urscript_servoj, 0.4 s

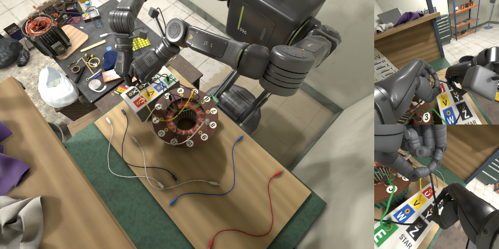R joints 87 54 -75 96 88 -61 27, 546 -193 168, -13 28 -95, 94 34 -3, 1, tips 18 34 107, 19 55 109, 6 45 62, -10 43 56, -22 41 51. L joints 119 6 -103 89 66 -58 103, 540 -145 263, 16 -38 -91, -99 0 -17, 0, tips 18 -39 107, 19 -51 108, 7 -45 63, -10 -43 56, -22 -42 51. Torso joints 262. Base. Camera 687 294 832, -23 -29 -93, -74 67 -2
servoj([1.5271, 0.9368, -1.3143, 1.6679, 1.5419, -1.0608, 0.4757]) # right
rq_move(251) # right
set_thumb([0.018, 0.034, 0.107]) # right
set_index([0.019, 0.055, 0.109]) # right
set_middle([0.006, 0.045, 0.062]) # right
set_ring([-0.010, 0.043, 0.056]) # right
set_little([-0.022, 0.041, 0.051]) # right
servoj([2.0752, 0.0984, -1.7898, 1.5514, 1.1504, -1.0147, 1.7954]) # left
rq_move(255) # left
set_thumb([0.018, -0.039, 0.107]) # left
set_index([0.019, -0.051, 0.108]) # left
set_middle([0.007, -0.045, 0.063]) # left
set_ring([-0.010, -0.043, 0.056]) # left
set_little([-0.022, -0.042, 0.051]) # left
set_torso([0.262])
set_base([0.000, 0.000, 0.0000])

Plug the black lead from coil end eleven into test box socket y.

servoj([1.5086, 0.9474, -1.3158, 1.6868, 1.5156, -1.0243, 0.4795]) # right
rq_move(255) # right
set_thumb([0.020, 0.052, 0.096]) # right
set_index([0.022, 0.039, 0.097]) # right
set_middle([0.006, 0.045, 0.063]) # right
set_ring([-0.010, 0.044, 0.056]) # right
set_little([-0.021, 0.041, 0.051]) # right
servoj([2.0593, 0.0967, -1.7977, 1.5559, 1.1286, -1.0106, 1.8090]) # left
set_thumb([0.020, -0.057, 0.095]) # left
set_index([0.022, -0.035, 0.097]) # left
set_middle([0.007, -0.044, 0.063]) # left
set_little([-0.021, -0.041, 0.051]) # left
set_base([0.000, 0.000, 0.0003])
